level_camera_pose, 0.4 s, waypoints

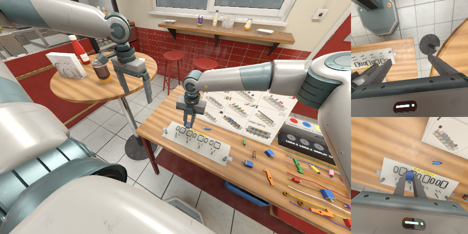R 71 502 395, 0 100 0, 95 0 -31, 23. L -178 345 443, 0 100 0, -88 0 48, 128. Base. Camera 574, 0 75 67, 100 0 0
R518626349500600500595500469023 L456586361500600500412500548128 B500500500

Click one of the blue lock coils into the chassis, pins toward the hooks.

R510633350499600500588500453000
